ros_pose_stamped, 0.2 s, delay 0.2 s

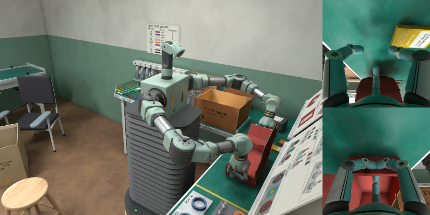R 528 -129 45, 2 31 -95, -81 56 17, 5, tips 0 -8 132, 5 1 133, -16 8 131. L 569 269 51, -3 -34 -94, 91 37 -17, 63, tips 0 39 141, 35 -20 142, -34 -20 141. Base. Camera 650 -1070 801, -48 77 -41, 85 53 1
right_pose: {position: {x: 0.5277, y: -0.1294, z: 0.0451}, orientation: {x: -0.450, y: 0.879, z: 0.136, w: 0.079}}
right_gripper: {position: 0.0046}
right_thumb: {thumb_x: 0.0000, thumb_y: -0.0076, thumb_z: 0.1325}
right_index: {index_x: 0.0052, index_y: 0.0015, index_z: 0.1332}
right_middle: {middle_x: -0.0158, middle_y: 0.0083, middle_z: 0.1314}
left_pose: {position: {x: 0.5689, y: 0.2686, z: 0.0506}, orientation: {x: 0.538, y: 0.825, z: -0.155, w: 0.080}}
left_gripper: {position: 0.0631}
left_thumb: {thumb_x: 0.0000, thumb_y: 0.0392, thumb_z: 0.1410}
left_index: {index_x: 0.0347, index_y: -0.0202, index_z: 0.1418}
left_middle: {middle_x: -0.0340, middle_y: -0.0196, middle_z: 0.1413}
base: {forward: 0.0000, left: 0.0000, turn_left: 0.000}

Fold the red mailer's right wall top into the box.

right_pose: {position: {x: 0.5092, y: -0.1369, z: 0.0496}, orientation: {x: -0.454, y: 0.888, z: 0.066, w: 0.035}}
right_gripper: {position: 0.0000}
right_thumb: {thumb_x: 0.0000, thumb_y: 0.0052, thumb_z: 0.1217}
right_index: {index_x: -0.0138, index_y: -0.0075, index_z: 0.1142}
right_middle: {middle_x: 0.0023, middle_y: -0.0017, middle_z: 0.1190}
left_pose: {position: {x: 0.5471, y: 0.2629, z: 0.0503}, orientation: {x: 0.541, y: 0.823, z: -0.156, w: 0.079}}
left_thumb: {thumb_x: 0.0000, thumb_y: 0.0392, thumb_z: 0.1409}
left_index: {index_x: 0.0351, index_y: -0.0202, index_z: 0.1416}
left_middle: {middle_x: -0.0345, middle_y: -0.0193, middle_z: 0.1413}
base: {forward: -0.0001, left: 0.0001, turn_left: 0.000}
